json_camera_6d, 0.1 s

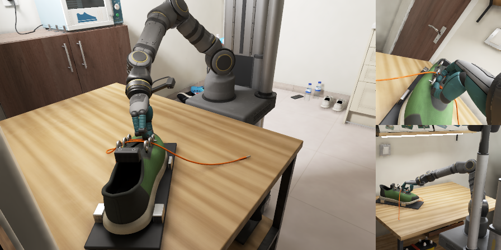R -90 36 557, 22 97 10, -13 13 -98, 0, tips 15 31 90, 16 46 92, 6 36 61. Base. Camera 1193, -4 -87 -48
{"arm": {"position": [-0.090, 0.036, 0.557], "rotation": [0.968, -0.203, -0.150, -0.126, 0.130, -0.984], "gripper": 0.000, "thumb": [0.015, 0.031, 0.090], "index": [0.016, 0.046, 0.092], "middle": [0.006, 0.036, 0.061]}, "base": [0.000, 0.000, 0.000]}

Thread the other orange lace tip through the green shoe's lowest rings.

{"arm": {"position": [-0.090, 0.036, 0.557], "rotation": [0.968, -0.202, -0.150, -0.126, 0.130, -0.984], "gripper": 0.001, "thumb": [0.015, 0.028, 0.090], "index": [0.016, 0.049, 0.092], "middle": [0.006, 0.037, 0.060]}, "base": [0.000, 0.000, 0.000]}
